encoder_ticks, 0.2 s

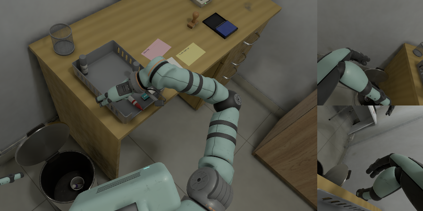R joints 69 85 -7 118 124 -77 -3, 573 -216 880, 39 7 -92, 29 94 20, 38, tips 13 14 105, 18 65 105, 4 65 105. L joints 120 88 -46 128 118 -89 156, 538 116 984, 18 -80 -57, -85 -42 32, 81, tips 13 10 103, 18 -89 104, 3 -89 105. Torso joints 22. Camera 241 57 1583, 27 -46 -85, -70 -69 15
2833,3017,1965,3393,3458,1168,2014,38,13,14,105,18,65,105,4,65,105,3418,3047,1525,3500,3389,1035,3818,81,13,10,103,18,-89,104,3,-89,105,22

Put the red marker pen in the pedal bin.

2783,3055,2034,3324,3620,1066,1861,38,13,14,105,18,64,106,4,64,105,3420,3046,1524,3499,3390,1033,3819,81,13,10,103,18,-89,104,3,-89,105,21
